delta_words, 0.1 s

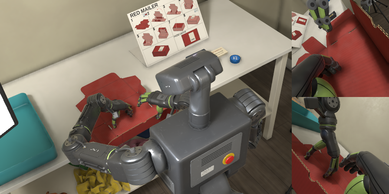R -103 1301 1255, -43 87 24, -76 -49 43, 84, tips 15 -4 124, 21 95 125, 4 94 126, -12 95 122, -28 96 107. L -230 1374 1273, -1 100 2, -72 1 -69, 80, tips 15 0 125, 21 -94 125, 3 -95 125, -12 -95 122, -28 -95 106. Base. Camera 1391, -6 69 72, 100 9 0

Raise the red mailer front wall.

R left 20 down 10 away 33 tipnear 2 cw 4 tipright 3 close 17t499508501i500501500m500500500r500500500l500500500 L left 1 down 11 near 3 tipnear 1 open 2t499501500i500500500m500496501r500499500l500499500
